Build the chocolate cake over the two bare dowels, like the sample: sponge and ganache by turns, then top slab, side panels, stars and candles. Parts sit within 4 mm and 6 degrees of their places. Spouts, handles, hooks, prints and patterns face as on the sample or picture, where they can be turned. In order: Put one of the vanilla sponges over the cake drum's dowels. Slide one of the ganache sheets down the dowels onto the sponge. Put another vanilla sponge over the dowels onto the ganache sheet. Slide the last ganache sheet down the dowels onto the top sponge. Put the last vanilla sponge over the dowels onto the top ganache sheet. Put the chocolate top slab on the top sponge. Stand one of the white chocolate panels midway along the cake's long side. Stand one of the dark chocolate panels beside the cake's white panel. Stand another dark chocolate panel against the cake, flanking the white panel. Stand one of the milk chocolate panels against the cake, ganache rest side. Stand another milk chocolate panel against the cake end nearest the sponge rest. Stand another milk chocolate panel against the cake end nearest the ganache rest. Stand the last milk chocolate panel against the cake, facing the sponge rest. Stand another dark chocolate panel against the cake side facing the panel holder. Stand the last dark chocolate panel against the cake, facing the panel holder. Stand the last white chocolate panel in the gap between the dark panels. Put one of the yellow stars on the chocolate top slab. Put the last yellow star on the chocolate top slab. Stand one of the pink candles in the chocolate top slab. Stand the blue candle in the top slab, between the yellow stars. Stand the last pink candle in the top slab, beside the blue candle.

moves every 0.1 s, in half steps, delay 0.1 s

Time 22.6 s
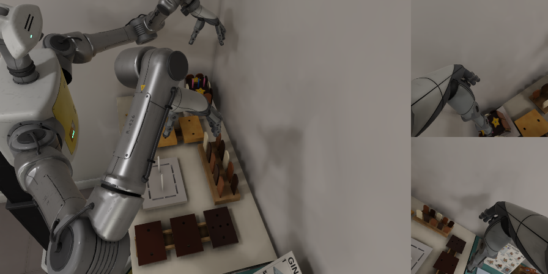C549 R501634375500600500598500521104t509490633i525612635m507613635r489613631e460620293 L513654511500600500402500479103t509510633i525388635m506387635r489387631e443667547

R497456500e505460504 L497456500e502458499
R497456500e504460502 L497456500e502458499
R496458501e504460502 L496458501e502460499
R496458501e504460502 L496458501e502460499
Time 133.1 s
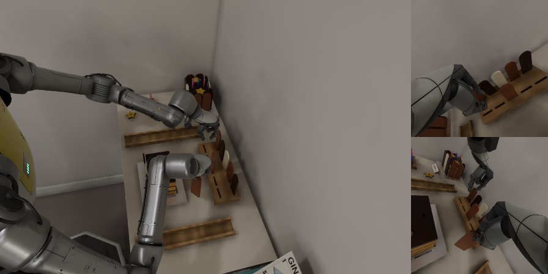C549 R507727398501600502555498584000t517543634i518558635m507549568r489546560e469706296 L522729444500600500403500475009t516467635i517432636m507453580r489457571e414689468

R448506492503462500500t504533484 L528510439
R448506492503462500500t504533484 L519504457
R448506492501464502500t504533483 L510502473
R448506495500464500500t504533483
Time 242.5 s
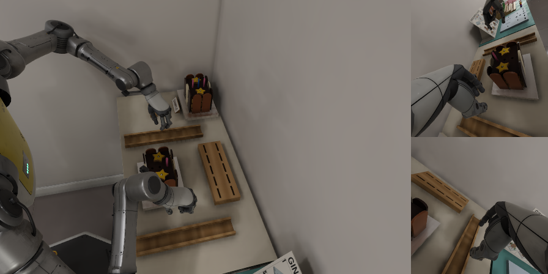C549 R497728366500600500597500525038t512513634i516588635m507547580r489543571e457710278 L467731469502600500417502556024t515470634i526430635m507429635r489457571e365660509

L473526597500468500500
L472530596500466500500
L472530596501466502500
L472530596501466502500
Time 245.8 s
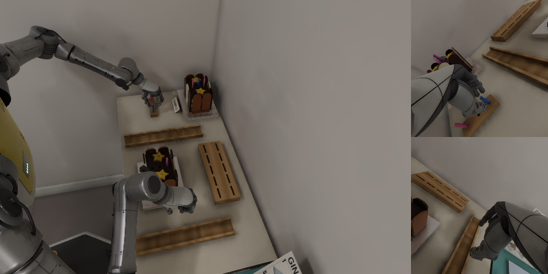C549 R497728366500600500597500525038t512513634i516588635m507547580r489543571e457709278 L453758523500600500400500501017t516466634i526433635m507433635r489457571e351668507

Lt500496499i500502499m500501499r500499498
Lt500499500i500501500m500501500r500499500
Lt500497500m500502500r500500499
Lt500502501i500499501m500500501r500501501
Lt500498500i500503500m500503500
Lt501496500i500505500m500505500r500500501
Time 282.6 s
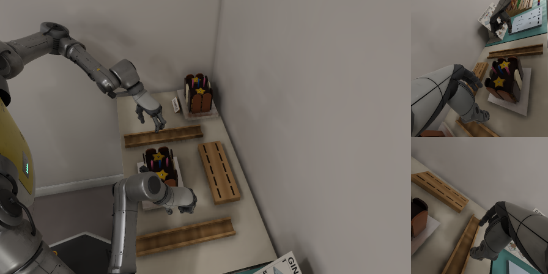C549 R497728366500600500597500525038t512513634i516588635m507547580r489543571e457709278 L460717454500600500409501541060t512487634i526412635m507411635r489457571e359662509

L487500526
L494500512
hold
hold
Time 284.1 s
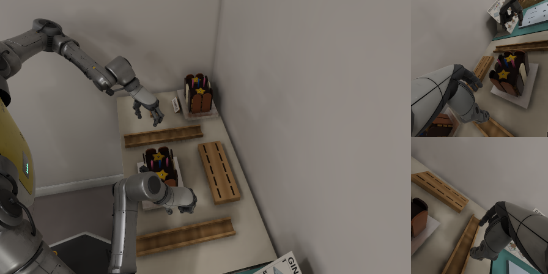C549 R497728366500600500597500525038t512513634i516588635m507547580r489543571e457709278 L457718459500600500406500535060t512488634i526412635m507411635r489457571e356660510

hold
hold
hold
hold
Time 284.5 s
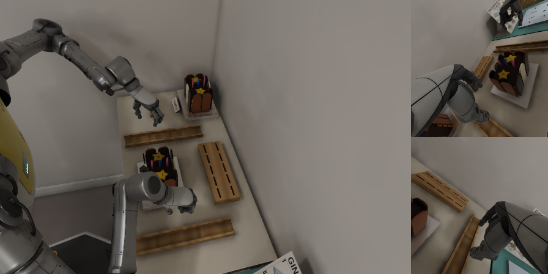C549 R497728366500600500597500525038t512513634i516588635m507547580r489543571e457709278 L457718459500600500406500535060t512488634i526412635m507411635r489457571e356660510

done
